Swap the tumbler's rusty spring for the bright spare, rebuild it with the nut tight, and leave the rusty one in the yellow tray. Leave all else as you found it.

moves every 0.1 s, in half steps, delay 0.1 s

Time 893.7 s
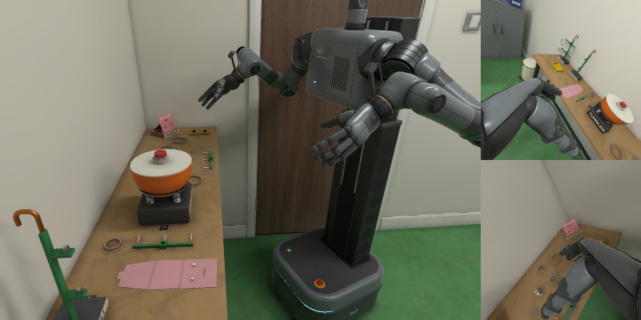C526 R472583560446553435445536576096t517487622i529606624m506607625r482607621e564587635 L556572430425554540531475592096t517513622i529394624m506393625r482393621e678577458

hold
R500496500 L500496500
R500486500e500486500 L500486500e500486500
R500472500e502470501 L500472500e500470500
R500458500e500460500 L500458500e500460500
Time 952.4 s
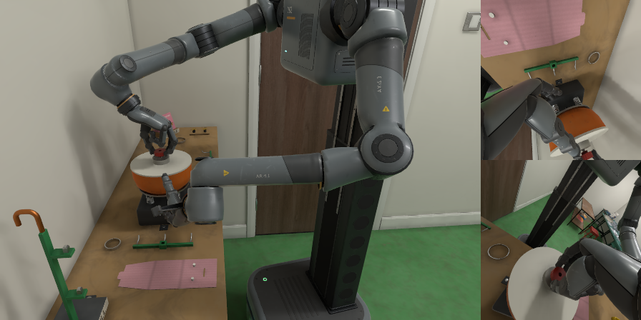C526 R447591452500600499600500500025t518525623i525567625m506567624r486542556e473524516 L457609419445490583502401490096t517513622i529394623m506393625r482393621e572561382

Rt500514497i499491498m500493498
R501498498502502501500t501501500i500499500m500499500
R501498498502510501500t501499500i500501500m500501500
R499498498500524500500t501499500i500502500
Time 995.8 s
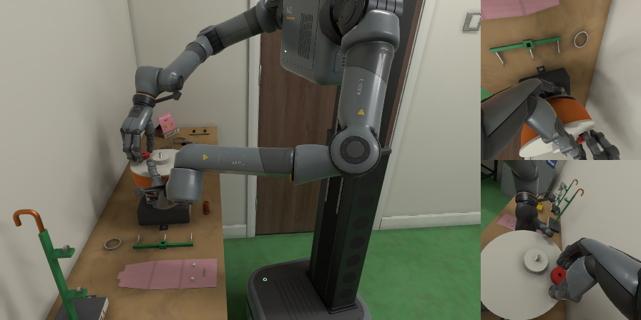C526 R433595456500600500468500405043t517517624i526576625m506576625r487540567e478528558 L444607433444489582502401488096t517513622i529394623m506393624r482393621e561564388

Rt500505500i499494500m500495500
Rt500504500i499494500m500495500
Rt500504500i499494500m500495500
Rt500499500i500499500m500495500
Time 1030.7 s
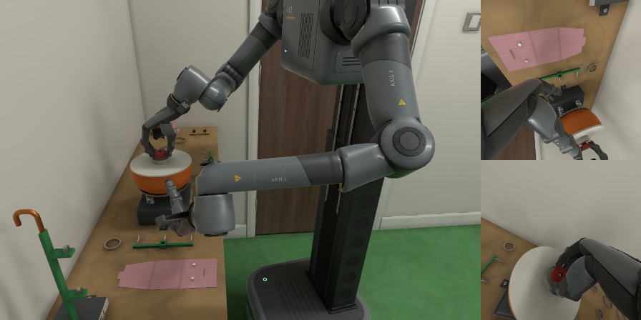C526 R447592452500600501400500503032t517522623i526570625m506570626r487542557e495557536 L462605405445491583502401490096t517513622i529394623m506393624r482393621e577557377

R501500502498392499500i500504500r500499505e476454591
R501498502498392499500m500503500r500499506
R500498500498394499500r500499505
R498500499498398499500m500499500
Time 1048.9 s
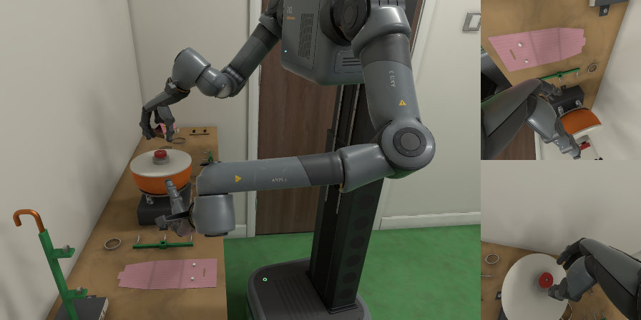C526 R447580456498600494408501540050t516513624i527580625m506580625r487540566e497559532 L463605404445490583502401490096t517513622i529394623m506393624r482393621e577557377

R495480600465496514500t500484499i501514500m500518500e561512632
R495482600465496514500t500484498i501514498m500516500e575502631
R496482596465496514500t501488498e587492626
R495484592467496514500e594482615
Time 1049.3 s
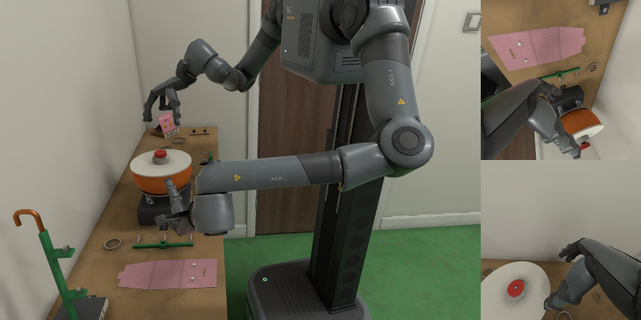C526 R445575476489594469407501537092t516494623i529601625m506603625r487540566e509561559 L462605405445491583502401490096t517513622i529394623m506393624r482393621e577557377

R496486588470496513500e596474599
R497488567477498509500t500499500i500501500e579474570
R499492543484498506500e553480541
R497496520
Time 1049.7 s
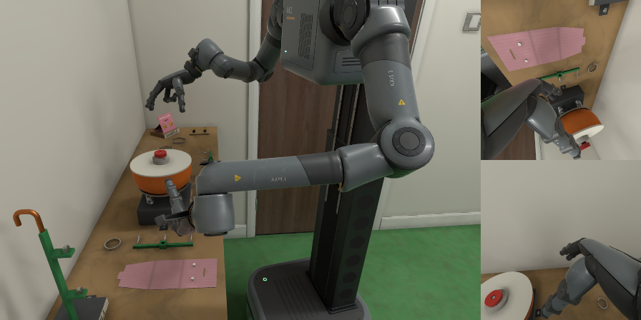C526 R445571493482584449406500534096t517487622i529606623m506607625r487540566e528556580 L462605405445491583502401490096t517513622i529394623m506393624r482393621e577557377

R498500506498500501500
R498500499
hold
hold
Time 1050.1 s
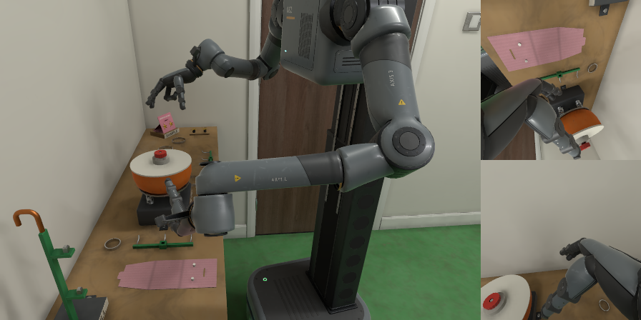C526 R444571496481582446406500533096t517487622i529606623m506607625r487540566e532555583 L462605405445491583502401490096t517513622i529394623m506393624r482393621e577557377

hold
R499500502
hold
hold
R499500502
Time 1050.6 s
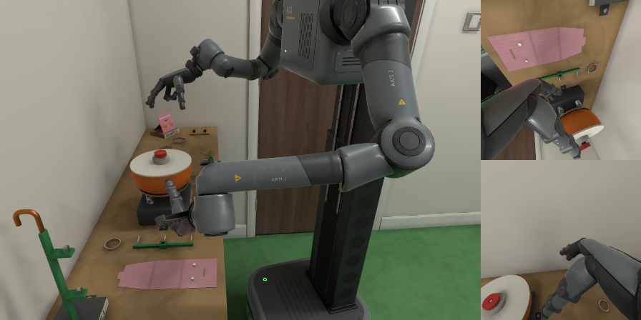C526 R444571496481582446406500533096t517487622i529606623m506607625r487540566e532555583 L462605405445491583502401490096t517513622i529394623m506393624r482393621e577557377

hold
hold
Lm500501500
Lm500515500r501508502
Lm500547486r503532498
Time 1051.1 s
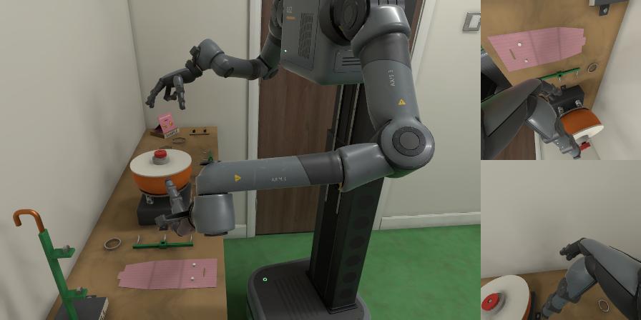C526 R444571496481582446406500533096t517487622i529606623m506607625r487540566e532555583 L462605405445491583502401490096t517513622i529394623m506394624r482394621e577557377

Lm500555466r505559475
Li500501500m500542455r504555450
Lm500518465r502530454
Lr500508474
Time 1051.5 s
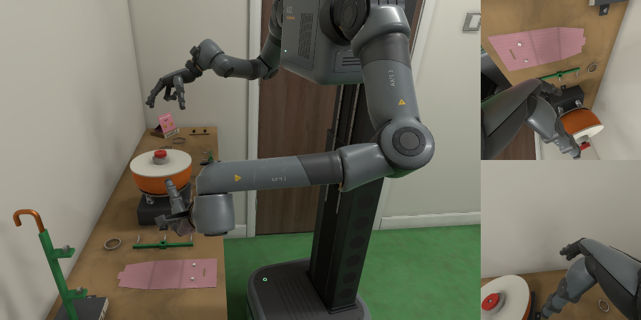C526 R444571496481582446406500533096t517487622i529606623m506607625r487540566e532555583 L462605405445491583502401490072t517513622i529395624m506453585r487458585e577557377

Lr500502492
Lr500500495
L501500502494502500500t500495502i499510502r500499496
L506500508481506501500t500489502i499516502
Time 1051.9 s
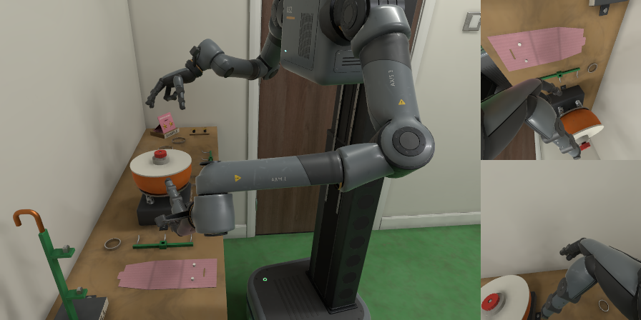C526 R444571496481582446406500533096t517487622i529606623m506607625r487540566e532555583 L462605405445491583502400490071t517513622i529395624m506456575r487460568e577557377

L513500514465512501500t500489501i499515501
R500500500 L518502519449518499500t500490500i499511500
L520502526438522498500t499489500i499510500
L524500529432524499500t499487500i499511500
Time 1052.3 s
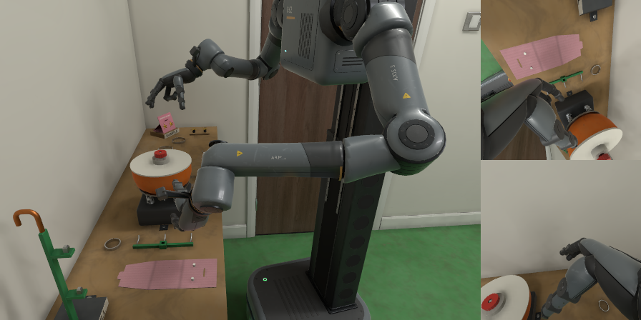C526 R444571496481582446406500533096t517487622i529606623m506607625r487540566e532555583 L466606408454517587502402520048t517499624i527414625m506456575r487460567e578553373

L523500531432524499500t500487500i500504500
L522500533430524500500t500495500
L522502535431524503500t500497500i499506499m500500499r500500499
L523504537433526505500t500502500i500503500r500500499
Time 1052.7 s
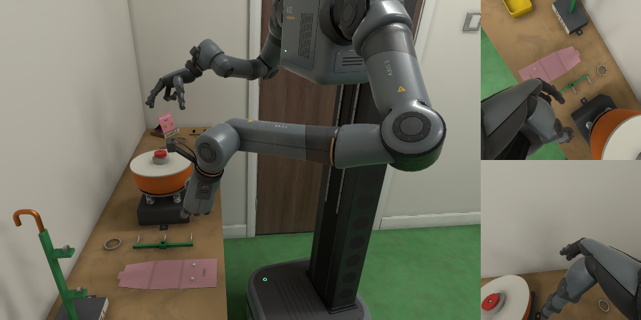C526 R444571496481582446406500533096t517487622i529606623m506607625r487540566e532555583 L471608415468560574509425565033t517487624i527420625m506456575r487460567e576548369

L529506541437528513500t500498500r500500501
L537510547442532524500t500495500i500504500r500500501
L544514553453534537500t501487499i499512498m500500497r500500498
L549518556465538549500t500499500i500500499m500500501r500500499e551504509
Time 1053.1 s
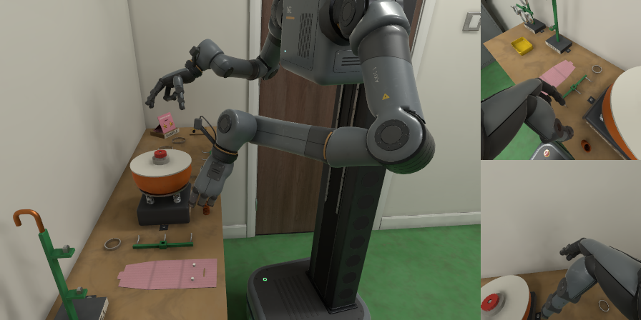C526 R444571496481582446406500533096t517487622i529606623m506607625r487540566e532555583 L478611423472584546533463587027t517484624i526426625m506456574r487460567e574552372

L547528558474540551500i501494500
L539544558482538547500m500500502r500500501
L526552552489530534500r500500501
L507546535495516519500
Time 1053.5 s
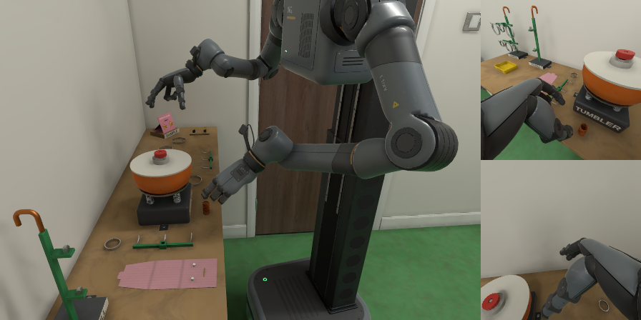C526 R444571496481582446406500533096t517487622i529606623m506607625r487540566e531555583 L487618436455580541563496577028t517484624i526423625m506456575r487460566e585554375

L495532517
L497516505
hold
hold
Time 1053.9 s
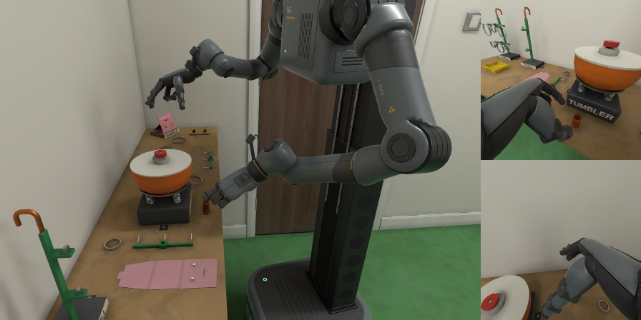C526 R444571496481582446406500533096t517487622i529606623m506607625r487540566e531555583 L487623439453578542566500575029t517485624i526423625m506456575r487460567e586557379

hold
L501500498500502500500
L498502499t500496500i500502500
L491510504t500494500i500504500e487506503
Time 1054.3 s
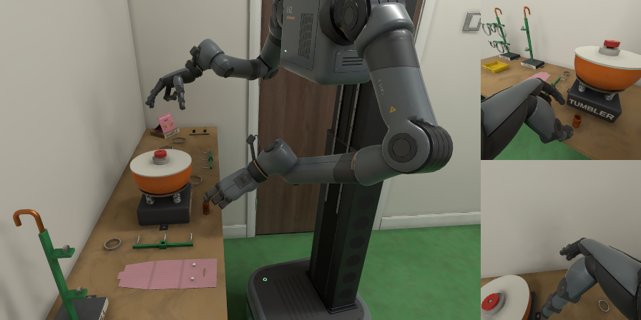C526 R444571496481582446406500533096t517487622i529606623m506607625r487540566e532555583 L487623439453578542567500574028t517485624i526423625m506456575r487460567e586557379

L483522508e479514511
L474532514i500504500e474520520
L471538517t500496499i499504500m500500499e473524526
L473536518t500499500i500501500m500501500
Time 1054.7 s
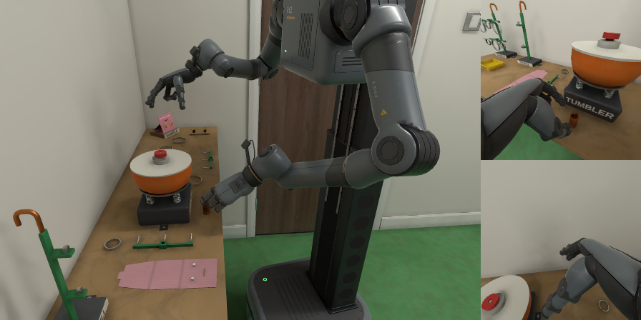C526 R444571496481582446406500533096t517487622i529606623m506607625r487540566e531555583 L483629441453577542567500574020t517479624i526428625m506456575r487460567e582560381

L479532515t501495499i500504499m500500499
L484526514t500501500i500500501m500500501
L488522513
L494514507i500498501
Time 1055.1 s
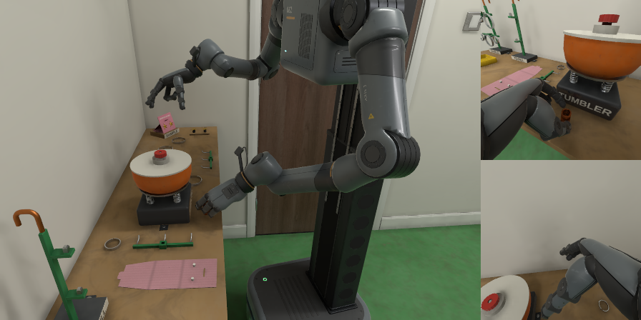C526 R444571496481582446406500533096t517487622i529606623m506607625r487540566e532555583 L478635444453578542567500574017t517476623i526430625m506456575r487460567e577564387

L498504501
hold
hold
Lt500498500i500505499
L501500498t500495500i499507499
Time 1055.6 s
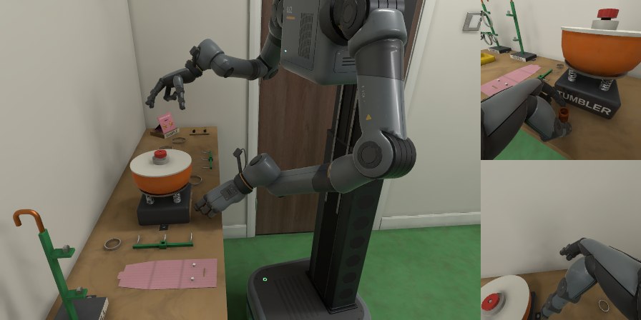C526 R444571496481582446406500533096t517487622i529606623m506607625r487540566e531555583 L478636445453578542567500574019t517478623i526429625m506456575r487460567e576565388

hold
L502500499t500496500i500504500
Lt500497500i500503500
Lt500497500i500503500
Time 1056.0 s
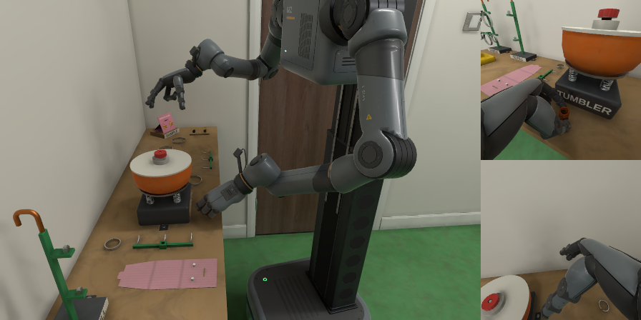C526 R444571496481582446406500533096t517487622i529606623m506607625r487540566e532555583 L478637445453578542567500574010t517473623i525436625m506456575r487460567e577565388

Lt500497500i500504500
L500496500t500499500i500502500
L502482499t500498499i500502499m500500499
L507464498t501493498i500506498m500500497r500500497e506488483
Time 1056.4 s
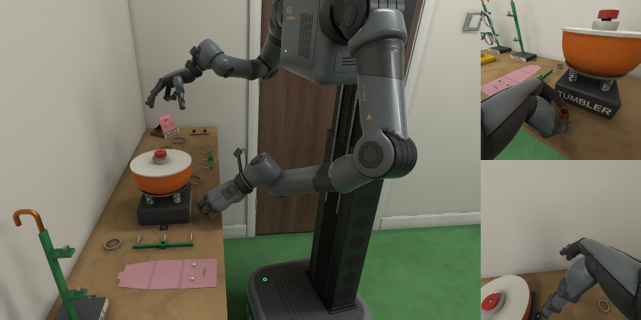C526 R444571496481582446406500533096t517487622i529606623m506607625r487540566e532555583 L478636445453578542567500574008t517472624i525438625m506456575r487460567e577565388

L511446497t501490497i499509497e510482476
L514436493t501491498m500500497r500500497e517480473
L513434472499494498500m500500497r500500497e522476471
L511438449497488495500t502491498m500500497r500500497e521470466
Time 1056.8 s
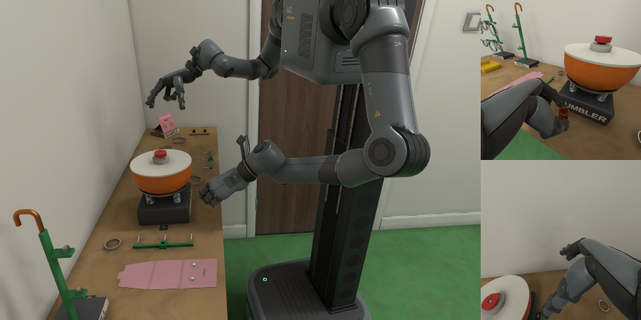C526 R444571496481582446406500533096t517487622i529606623m506607625r487540566e532555583 L481624443453578542567500575006t516470623i525439624m506456572r487460563e579561383

L501462424497482495500m500500497r500500497e517468467
L492490405498478493500m500500497r500500497e509472471
L484502395496476493500e505476474
L484504395496476493500i499509497m500500497r500499498e502478478
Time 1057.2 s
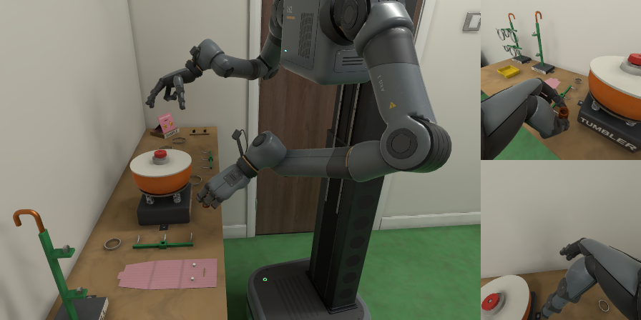C526 R444571496481582446406500533096t517487622i529606623m506607625r487540566e532555583 L480617425452581534556499583006t516470623i525439624m506456568r487460559e583555376

L486504395496476493500e501478480
L486502393496476493500t503491498m500500497r500499498e499478481
L486502395496476493500e496480483
L486504395495476495500e493484486
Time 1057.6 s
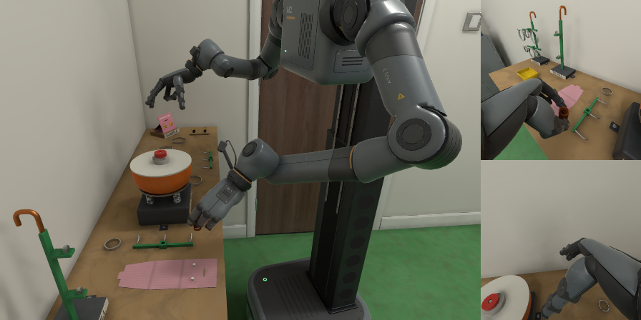C526 R444571496481582446406500533096t517487622i529606623m506607625r487540566e532555583 L477618402451584523540498592006t516470623i525439624m506456565r487459557e583550372

L486504395497476497500m500499499r500499499e493486488
L488504396497476497500e492488490
L488504396496474499500e490490491
L488504396498474499500e489492493
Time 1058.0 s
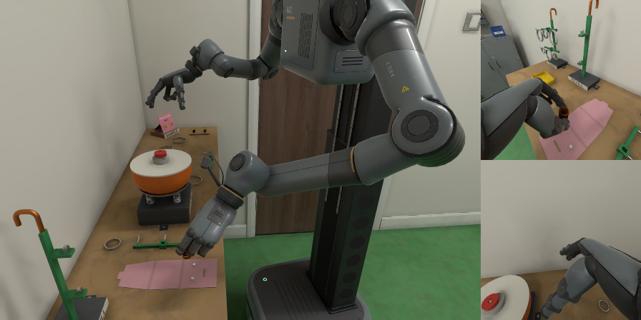C526 R444571496481582446406500533096t517487622i529606623m506607625r487540566e532555583 L474619379450586512523499597006t516470623i525439624m506455564r486458556e582546369

L486504395498476501500e487494495
L485504397498476501500e485498496
L486504395499476504500e484500498
L488504396498476506500e482502499
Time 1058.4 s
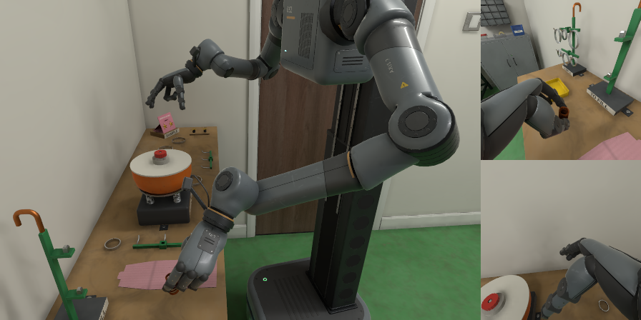C526 R444571496481582446406500533096t517487622i529606623m506607625r487540566e532555583 L471619356447585502505500600006t516470623i525439624m506455563r486458556e579545367

L487504398498476506500e477504500
L485504397498476506500e470506503
R500500500 L487504399499476504500e468508504
L488502404499478504500e466508506
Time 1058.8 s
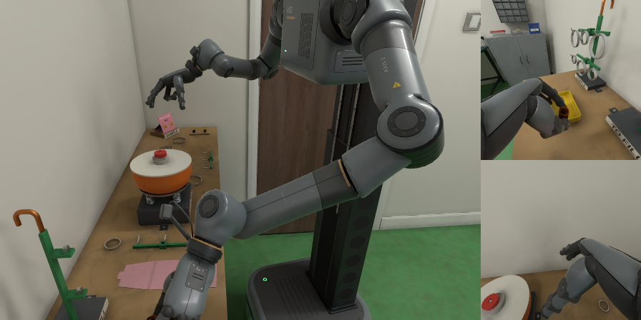C526 R444571496481582446406500533096t517487622i529606623m506607625r487540566e532555583 L467620333444582492487500599006t516470623i525439624m506455563r486458556e574546367

L490502427499484504500e469506507
L494500451499488504500e476504504
L498500477
hold
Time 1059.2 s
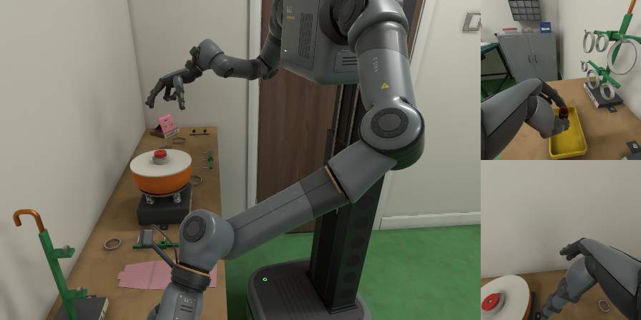C526 R444571496481582446406500533096t517487622i529606623m506607625r487540566e532555583 L466620318443581486476499597006t516470623i525439624m506455563r486458556e568547368

hold
hold
L496520499
L492538498
L492546498498500499500
